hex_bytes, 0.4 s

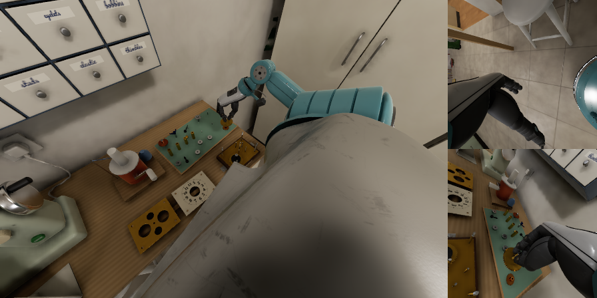R 13 447 459, -3 100 1, -100 -3 8, 0, tips 14 39 124, 25 53 126, 6 53 125. L -203 751 -303, 58 77 -27, 81 -51 28, 96, tips 15 12 123, 21 -106 124, 4 -106 125. Base. Camera 1362, 0 83 56, 100 0 0

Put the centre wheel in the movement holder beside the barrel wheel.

B565BF6F67E97FA722FFF800800800800800800800800800800800800800800800000800800800800800800800800800800800800
